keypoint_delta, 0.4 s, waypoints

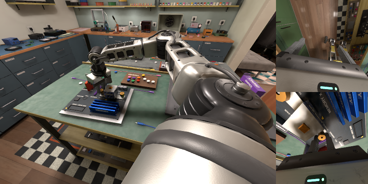R -211 361 452, -19 98 12, -55 0 -83, 24. L -499 120 -204, 0 100 0, 57 0 82, 110. Base. Head -55 40. Camera 437, 0 64 77, 100 0 0

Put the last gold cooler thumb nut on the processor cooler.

R501501500508500513492500487 L500500500 B500500500
